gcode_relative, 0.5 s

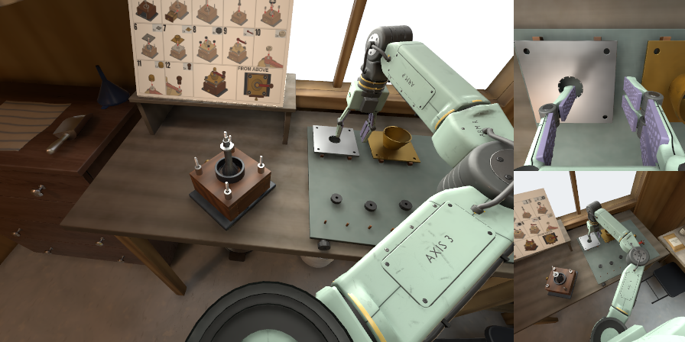R 803 -203 56, 0 1 -100, -1 -100 -1, 63. Base. Camera 234 10 485, 66 9 -75, 13 -99 0

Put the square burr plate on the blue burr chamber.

G91 G1 X-0.1 Y0.6 Z-13.6
